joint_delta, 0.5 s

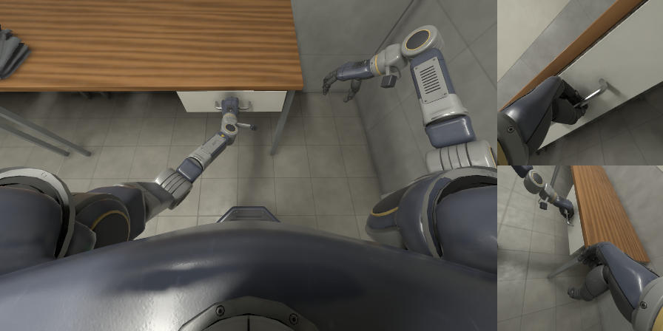R joints 56 66 -68 63 91 -78 -61, 558 -321 877, 0 0 -100, 50 87 0, 61, tips 15 9 124, 21 85 125, 4 85 125, -13 85 122, -28 87 109. L joints -1 27 -39 42 -81 -28 110, 662 63 683, 59 0 -81, -81 0 -59, 0, tips 13 -42 123, 22 -46 124, 5 -48 123, -12 -52 120, -28 -52 109. Torso joints 545. Base. Head 0 69. Camera 87 -1 1379, 36 0 -93, 0 -100 0

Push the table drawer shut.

R500500500500500500500499t499499500i500500500m501500500r500500500l500500500 L507484518539549509424535t502519502i499477502m500472502r499479502l500480501 B500500500 E500499
